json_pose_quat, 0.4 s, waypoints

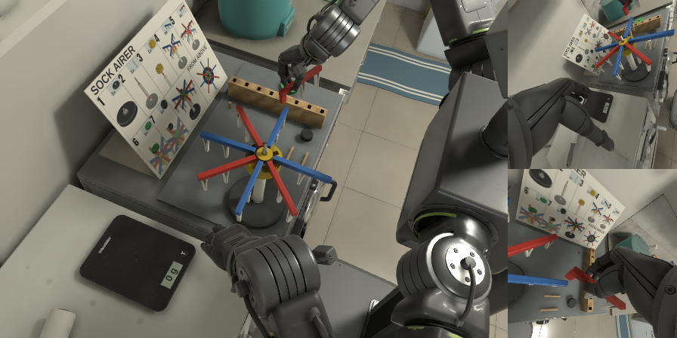R 425 -145 280, -16 2 -99, 89 -43 -15, 7, tips 12 30 104, 20 50 106, 5 50 105, -9 35 47, -18 35 43. L 337 305 343, -7 6 -100, -82 57 9, 81, tips 13 10 103, 18 -89 104, 3 -90 105, -11 -90 102, -24 -88 86. Base. Camera 264 512 939, 18 -52 -83, -91 -42 7
{"right": {"position": [0.425, -0.145, 0.280], "rotation": [0.049, -0.845, -0.529, 0.061], "gripper": 0.007, "thumb": [0.012, 0.030, 0.104], "index": [0.020, 0.050, 0.106], "middle": [0.005, 0.050, 0.105], "ring": [-0.009, 0.035, 0.047], "little": [-0.018, 0.035, 0.043]}, "left": {"position": [0.337, 0.305, 0.343], "rotation": [0.016, 0.462, -0.886, -0.040], "gripper": 0.081, "thumb": [0.013, 0.010, 0.103], "index": [0.018, -0.089, 0.104], "middle": [0.003, -0.090, 0.105], "ring": [-0.011, -0.090, 0.102], "little": [-0.024, -0.088, 0.086]}, "base": [0.000, 0.000, 0.000]}

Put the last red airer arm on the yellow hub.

{"right": {"position": [0.383, -0.032, 0.285], "rotation": [0.075, -0.897, -0.426, 0.093], "gripper": 0.000, "thumb": [0.013, 0.044, 0.100], "index": [0.019, 0.043, 0.103], "middle": [0.005, 0.044, 0.102], "little": [-0.018, 0.035, 0.042]}, "left": {"position": [0.337, 0.306, 0.343], "rotation": [0.016, 0.462, -0.886, -0.039]}}
